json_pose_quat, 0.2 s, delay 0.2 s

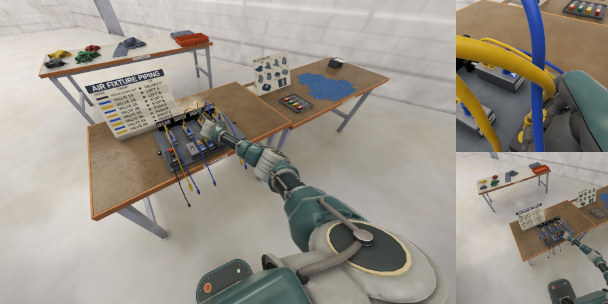R 770 -214 956, 55 19 -82, 33 -94 0, 2, tips 17 34 107, 19 58 109, 6 43 66, -9 40 60, -20 38 56. Base. Head -23 50. Camera 125 -33 1563, 58 -25 -77, -39 -92 0
{"arm": {"position": [0.770, -0.214, 0.956], "rotation": [0.050, -0.940, -0.158, -0.299], "gripper": 0.002, "thumb": [0.017, 0.034, 0.107], "index": [0.019, 0.058, 0.109], "middle": [0.006, 0.043, 0.066], "ring": [-0.009, 0.040, 0.060], "little": [-0.020, 0.038, 0.056]}, "base": [0.000, 0.000, 0.000], "head": [-0.398, 0.880]}

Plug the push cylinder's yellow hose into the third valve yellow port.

{"arm": {"position": [0.770, -0.212, 0.954], "rotation": [0.049, -0.940, -0.158, -0.298], "gripper": 0.000, "thumb": [0.021, 0.059, 0.089], "index": [0.024, 0.034, 0.090], "ring": [-0.010, 0.040, 0.059], "little": [-0.019, 0.037, 0.056]}, "head": [-0.397, 0.878]}
